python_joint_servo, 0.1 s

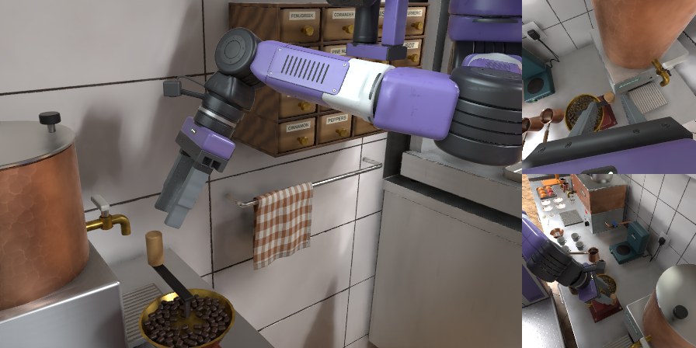R joints -127 89 83 111 -64 -83 116, 449 590 315, 9 50 -86, 98 -18 0, 52. Torso joints 532. Camera -169 859 630, 76 -55 -36, -58 -81 1
arm.servo_j([-2.212, 1.559, 1.454, 1.930, -1.123, -1.443, 2.029])
arm.gripper.move(0.052)
torso.move(0.532)

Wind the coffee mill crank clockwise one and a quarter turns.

arm.servo_j([-2.209, 1.554, 1.459, 1.924, -1.117, -1.439, 2.031])
arm.gripper.move(0.049)
